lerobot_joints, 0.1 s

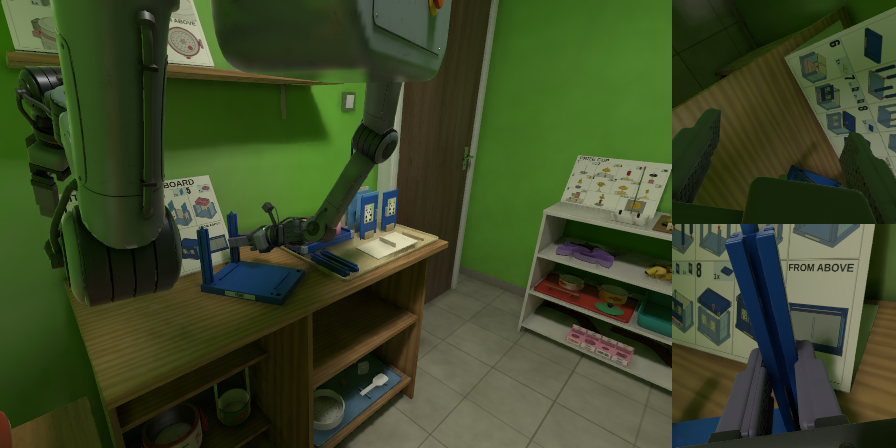R joints 18 36 -80 58 47 6 -115, 529 -281 97, 94 25 -23, 26 -97 0, 21. L joints 7 2 -21 114 20 -90 37, 524 127 332, 49 -11 -86, 47 -80 37, 94. Torso joints 677. Base. Camera -233 418 500, 47 -82 -33, -86 -51 2
{"right_j1.pos": 18.4, "right_j2.pos": 35.7, "right_j3.pos": -80.3, "right_j4.pos": 57.8, "right_j5.pos": 46.6, "right_j6.pos": 6.2, "right_j7.pos": -115.4, "right_grip.pos": 23, "left_j1.pos": 7.4, "left_j2.pos": 2.3, "left_j3.pos": -20.6, "left_j4.pos": 114.3, "left_j5.pos": 20.0, "left_j6.pos": -90.3, "left_j7.pos": 36.6, "left_grip.pos": 100, "t1.pos": 676.7, "forward.pos": 0.0, "left.pos": 0.0, "turn_left.pos": 0.0}

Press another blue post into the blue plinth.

{"right_j1.pos": 18.3, "right_j2.pos": 35.7, "right_j3.pos": -80.2, "right_j4.pos": 57.7, "right_j5.pos": 46.5, "right_j6.pos": 6.1, "right_j7.pos": -115.4, "right_grip.pos": 39, "left_j1.pos": 7.5, "left_j2.pos": 2.4, "left_j3.pos": -20.7, "left_j4.pos": 114.4, "left_j5.pos": 20.0, "left_j6.pos": -90.6, "left_j7.pos": 36.7, "left_grip.pos": 100, "t1.pos": 675.9, "forward.pos": 0.1, "left.pos": 0.0, "turn_left.pos": 0.0}
